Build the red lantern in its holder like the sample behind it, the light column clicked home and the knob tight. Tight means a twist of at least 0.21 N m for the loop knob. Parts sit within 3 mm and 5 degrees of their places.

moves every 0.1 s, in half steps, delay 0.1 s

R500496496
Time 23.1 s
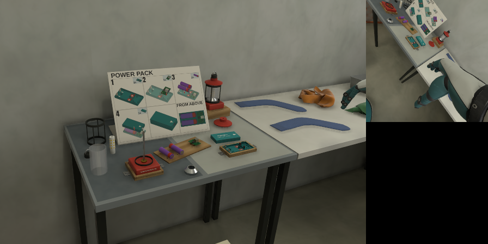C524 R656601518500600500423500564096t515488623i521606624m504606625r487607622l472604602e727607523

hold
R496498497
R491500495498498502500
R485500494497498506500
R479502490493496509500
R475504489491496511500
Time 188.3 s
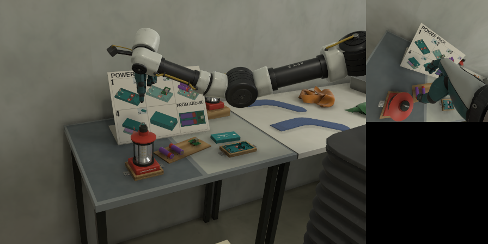C524 R467598528500600500488500599070t515504624i524590625m506589625r490541566l478539559e546577494

done
